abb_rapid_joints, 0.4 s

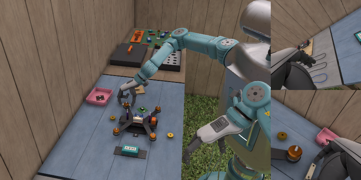R joints 83 75 -92 112 40 -53 88, 533 -377 21, 10 19 -98, 89 -45 1, 32, tips 15 14 124, 15 79 126, 6 43 74. L joints 92 50 -55 140 69 -108 78, 425 187 227, 0 0 -100, -100 0 0, 96, tips 15 12 123, 21 -106 124, 4 -106 125. Torso joints 229. Base. Camera 737 564 744, -22 -80 -55, -97 25 1
T_ROB_R: MoveAbsJ [82.9,75.2,-92.0,112.2,40.4,-52.5,87.5], vmax, fine, tool0;
T_ROB_R: g_MoveTo 32.0;
T_ROB_R: Set_thumb [15.1,14.2,124.4];
T_ROB_R: Set_index [14.7,79.1,125.5];
T_ROB_R: Set_middle [6.1,43.3,73.8];
T_ROB_L: MoveAbsJ [92.3,50.3,-55.3,140.3,69.0,-108.4,77.8], vmax, fine, tool0;
T_ROB_L: g_MoveTo 96.0;
T_ROB_L: Set_thumb [15.2,12.0,123.1];
T_ROB_L: Set_index [21.2,-105.7,124.2];
T_ROB_L: Set_middle [4.1,-106.2,125.3];
Set_torso [228.9];
Set_base [0.0,0.0,0.0];

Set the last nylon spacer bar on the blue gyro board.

T_ROB_R: MoveAbsJ [82.2,74.8,-92.2,111.7,39.5,-51.9,88.1], vmax, fine, tool0;
T_ROB_R: g_MoveTo 30.8;
T_ROB_R: Set_thumb [15.2,16.7,124.4];
T_ROB_R: Set_index [14.7,76.7,125.5];
T_ROB_R: Set_middle [6.1,43.4,73.8];
